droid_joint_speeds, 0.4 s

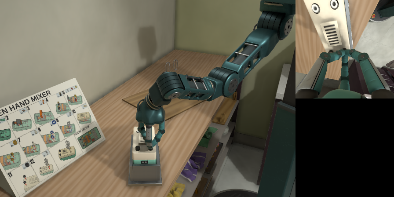R joints -97 57 54 -40 -98 -112, 82 579 154, 0 1 -100, -95 -31 0, 0, tips 0 -8 153, 6 3 152, -7 4 153. Torso joints 665. Base. Camera -552 998 702, 75 -49 -45, -55 -84 -1

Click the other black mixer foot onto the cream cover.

[0.00, 0.03, 0.21, -0.03, -0.17, -0.15, 0.92, 0.000, -0.047, 0.007, 0.050, 0.027, 0.011, -0.046, 0.027, 0.011, 0.002, 0.000, 0.000, 0.000]
